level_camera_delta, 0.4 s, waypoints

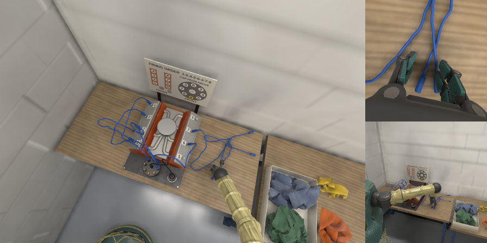R 322 1265 187, 17 95 25, 83 0 -55, 56. Base. Camera 1303, 6 91 40, 100 -6 0

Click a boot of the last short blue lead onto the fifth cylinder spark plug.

R487457489473500518501 B500500500
